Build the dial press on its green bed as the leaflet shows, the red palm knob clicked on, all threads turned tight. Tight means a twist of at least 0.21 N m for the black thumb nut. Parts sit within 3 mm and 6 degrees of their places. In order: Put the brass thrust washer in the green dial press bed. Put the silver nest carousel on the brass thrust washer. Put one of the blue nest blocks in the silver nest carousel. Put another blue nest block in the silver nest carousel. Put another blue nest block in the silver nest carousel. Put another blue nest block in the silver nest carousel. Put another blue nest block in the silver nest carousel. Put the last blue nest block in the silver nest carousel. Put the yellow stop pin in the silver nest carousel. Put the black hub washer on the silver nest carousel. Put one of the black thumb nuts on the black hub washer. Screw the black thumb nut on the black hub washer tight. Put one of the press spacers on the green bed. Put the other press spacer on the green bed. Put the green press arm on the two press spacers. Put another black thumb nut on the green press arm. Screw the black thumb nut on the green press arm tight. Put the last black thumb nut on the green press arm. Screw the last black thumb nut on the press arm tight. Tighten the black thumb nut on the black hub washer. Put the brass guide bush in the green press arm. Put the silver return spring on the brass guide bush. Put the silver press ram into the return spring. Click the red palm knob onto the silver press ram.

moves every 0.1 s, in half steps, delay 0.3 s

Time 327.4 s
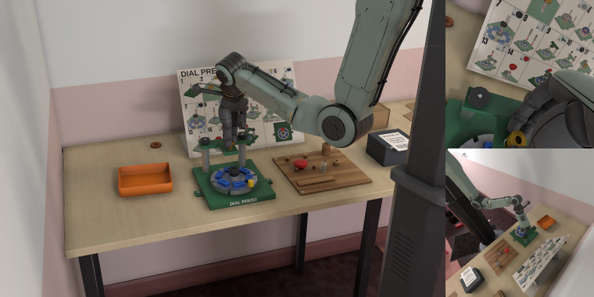C527 R505663576499598481511519598017t520538648i530572650m508575650r487552568e572613495

R501502488522500498500
R501502484526500496500
R499504486526500498500
R501508490516500499500
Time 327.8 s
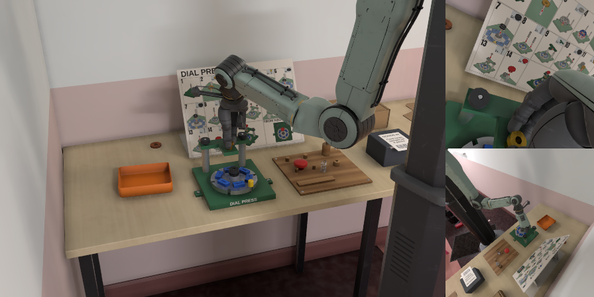C527 R505664576500599487511513598017t520537648i530572649m508574650r487552568e573613494

hold
R502504498
hold
hold
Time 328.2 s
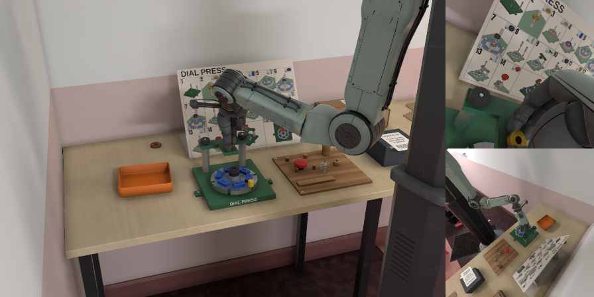C527 R505665575502600502512498599017t520537648i530572649m508574650r487552568e577614488

hold
Rt500508498i500497499m500495498
Rt500499500i500499500m500499500
Ri500501500m500501500
hold
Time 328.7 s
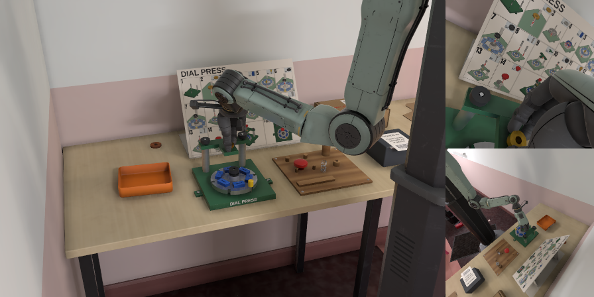C527 R505665575502600502512498599017t520537648i530572649m508574650r487552568e577614488

Rt500500499i500502500m500501500
Rt500499500m500501500
Rt500497500i500504500m500503500
Rm500504499r500500501
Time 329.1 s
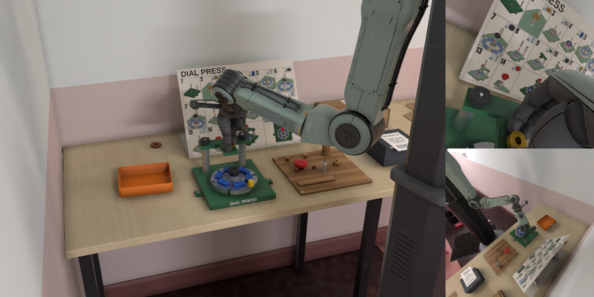C527 R505665575502600502512498599020t519535648i531573650m508576650r487552568e577614488

Rt500499500i500504500m500503500r500498505
Rr500499506
R500496496i500502500r500499506
R500482496r500499506
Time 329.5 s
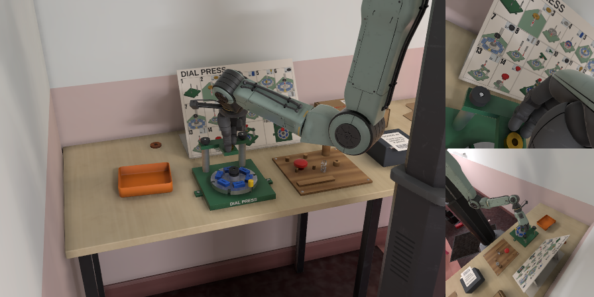C527 R505665575502600502512498599026t519533648i531577650m508578650r487552568e577614488

R510474499500504500500r500498505
R526474502500508500500r500498504
R550482504500512500500
R572490508500518500500
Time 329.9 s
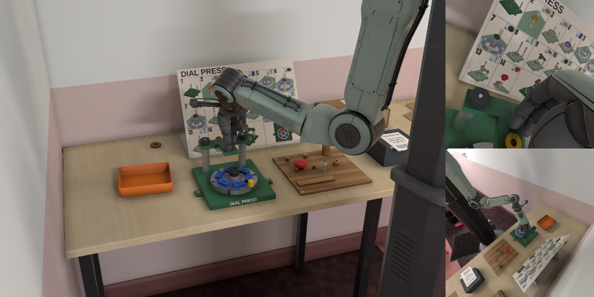C527 R505663575502600502511498599028t519533648i531579650m508580650r487550575e577614488

R589500510500522500500
R599508511500522500500
R601516511500524500500
R601520513500524500500
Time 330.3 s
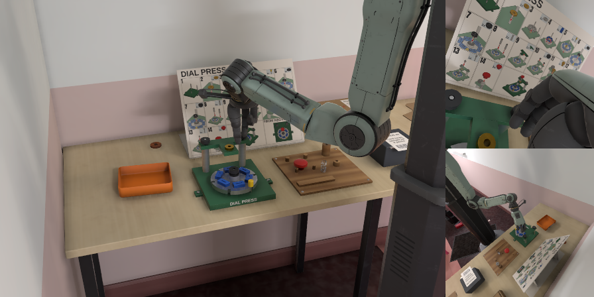C527 R515658577501600501521498598028t519533648i531580650m508580650r487548579e580614486

R601520513500524500500
R601524513500524498500
R601526513500524498500
R601528511500524500500
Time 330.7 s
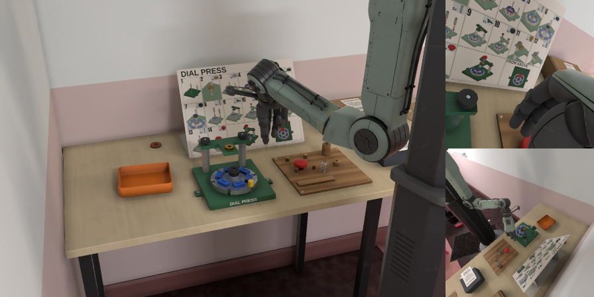C527 R537661579500600500538499592028t519533648i531580650m508580650r487548579e588615480

R595530510502524500500
R585530510502522498500
R573528511500518498500
R560528507500514498500
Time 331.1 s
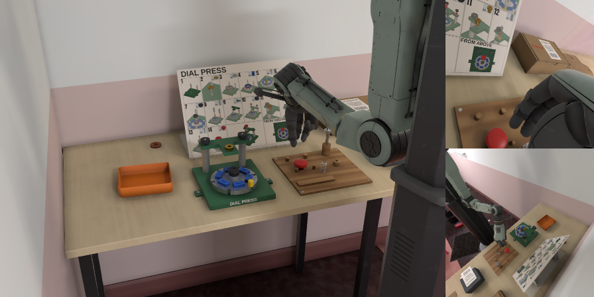C527 R560666582500600499554501584028t519533648i531580650m508580650r487548579e590614475

R542524506502512498500
R526520502502508498500
R514514499
R506508499500502500500
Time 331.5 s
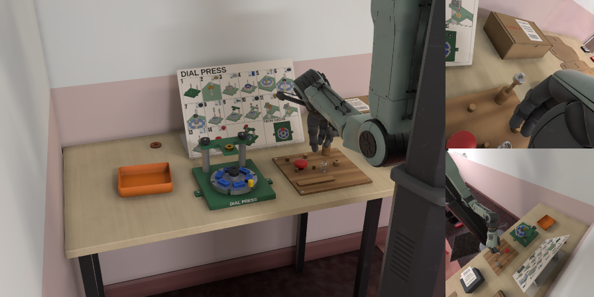C527 R576672584500600499566501575028t519533648i531580650m508580650r487548579e589614473

hold
hold
R500518498
R502538498
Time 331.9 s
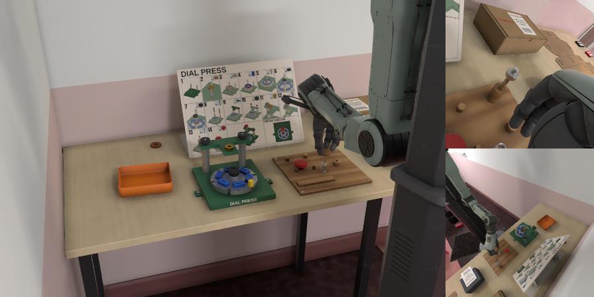C527 R580675585500600500569500572028t519533648i531580650m508580650r487548579e589614473

R502550500
R502552500
R502544498
R502530496
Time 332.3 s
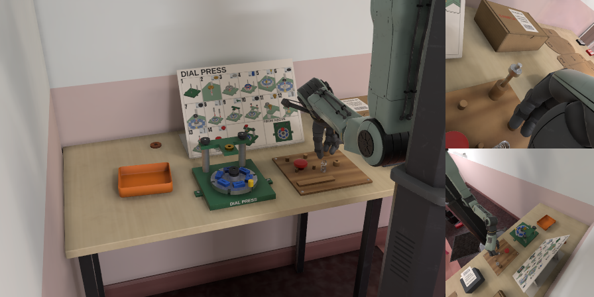C527 R580679585500600500569500572028t519533648i531580650m508580650r487548579e589614473

R502514496
R500504498
hold
hold
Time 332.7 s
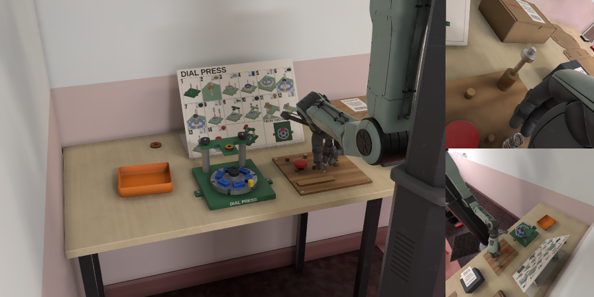C527 R580688585500600500569500572028t519533648i531580650m508580650r487548579e588614475

Ri500499501m500498500
R502502496t500504501i500496501m500495500
Ri500495500m500495500
R502502498t500504500i500493499m500495500
Rt500506500i500493500m500495500
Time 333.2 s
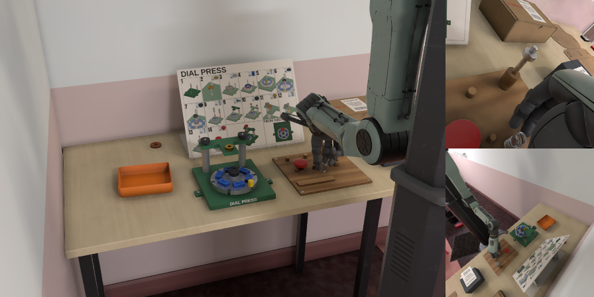C527 R580689585500600500569500572028t519533648i531580650m508580650r487548579e588614475

Rt500506500i500495500m500495500
Rt500505500i500495500m500494500
Ri500493500m500494500
Ri500498499m500499499
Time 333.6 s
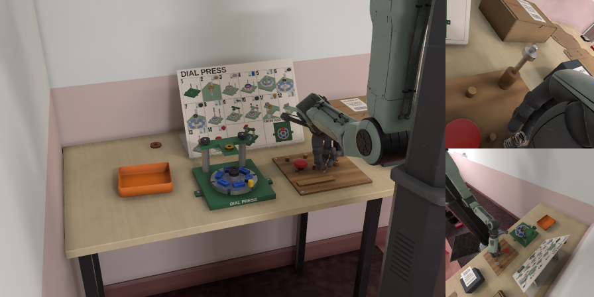C527 R580689585500600500569500572016t519538649i531572650m508573650r487548579e588614475

Rt500507498i499499499m500498498r500500499
Rt501512496i499499498m500497497r500500497
Rt501513496i499496498m500495498r500500496
R502500498t501510497i499495498
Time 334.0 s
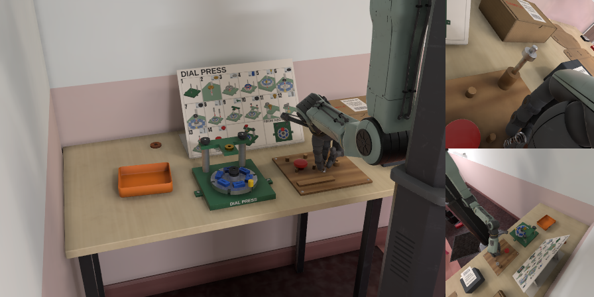C527 R580689585500600500569500572009t519540650i531567651m508569651r487548579e588614475

R502488498500498500500r500500497
R498474498500494500500m499494497r500500497
R486462495500486500500r500500497
R470456493500476500500r500501497
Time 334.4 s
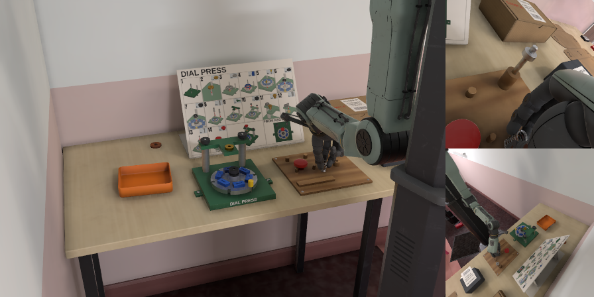C527 R580689585500600500569500572007t520543648i531569650m509570650r487548576e588614475

R453456490500470500500r500501497
R443458489500468500500
R437462488500466500500t500509497r500501497
R435466488500466502500
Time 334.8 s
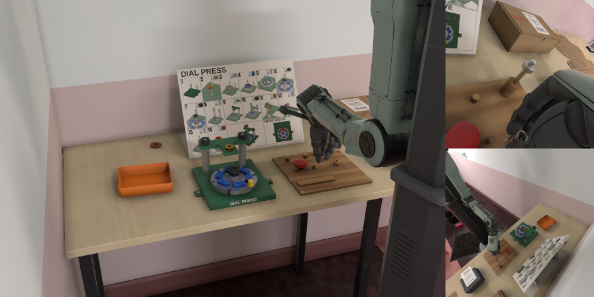C527 R576681585500600500561500580007t520543648i531569650m508570650r487549572e589614472

R433468488500466502500
R433470488500464502500m500495498r499502499
R431470488500464502500
R431472488500466502500
